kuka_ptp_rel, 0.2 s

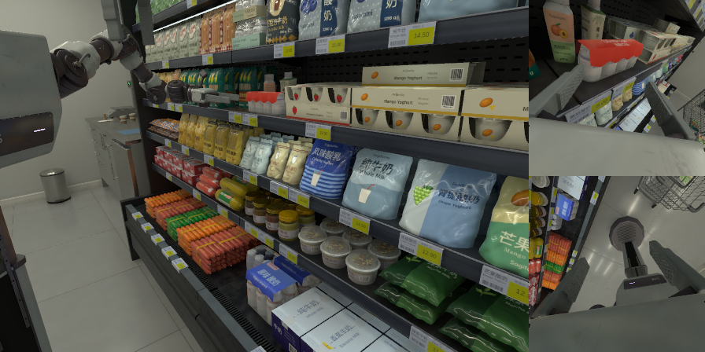R joints 161 -4 -117 90 -51 71 -168, 372 64 1001, 0 0 -100, 0 -100 0, 104. L joints 21 113 -92 85 67 16 -65, 389 682 831, 99 -7 -15, -7 -100 0, 104. Torso joints 883. Camera 715 -546 929, -16 94 -31, 99 16 -4

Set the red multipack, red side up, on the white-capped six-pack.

R: PTP_REL {A1 0.03, A2 0.11, A3 0.08, A4 0.13, A5 -0.02, A6 -0.05, A7 0.05}
L: PTP_REL {A1 0.07, A2 -0.16, A3 -0.40, A4 -0.11, A5 0.15, A6 -0.94, A7 -0.48}
